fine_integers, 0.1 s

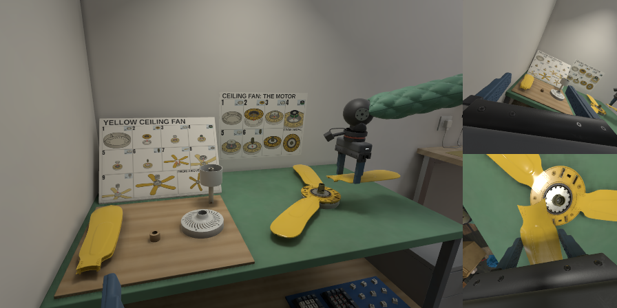R 537 -549 116, -1 0 -100, 86 -51 -1, 72. L 508 285 213, 91 -41 8, -42 -89 20, 110. Base. Camera 277 292 416, 66 -69 -29, -72 -69 3
53715,-54919,11587,-27271,-15520,61,7173,50777,28466,21331,18611,-2131,19269,11000,0,0,0

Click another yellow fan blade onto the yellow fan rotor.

52619,-57462,8953,-27312,-15473,66,5633,50788,28466,21342,18624,-2141,19277,11000,3,2,-1
